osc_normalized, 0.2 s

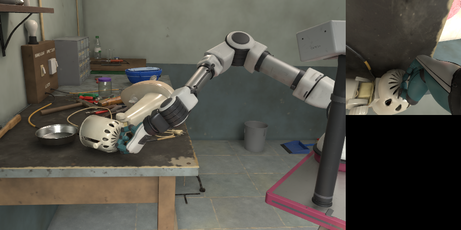R 864 362 57, 99 16 -7, -12 40 -91, 0, tips 18 37 105, 19 55 107, 7 43 72, -10 40 63. Camera 87 989 457, 62 -73 -30, -76 -65 3

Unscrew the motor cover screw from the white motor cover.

[0.000, -0.001, -0.007, -0.349, -0.077, 0.050, 1.00, 0.000, 0.000, 0.000, 0.000, 0.000, 0.000, 0.000, 0.001, -0.017, 0.000, 0.000, -0.010]
